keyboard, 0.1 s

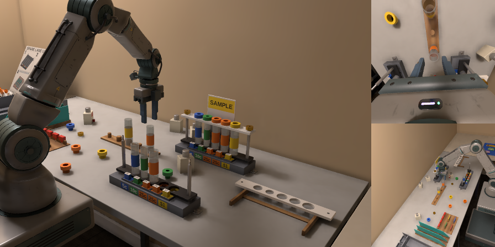R -128 434 1277, -1 100 0, 63 0 78, 45. Base. Camera 582, 1 33 94, 100 -2 0

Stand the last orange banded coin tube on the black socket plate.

> d2 f9
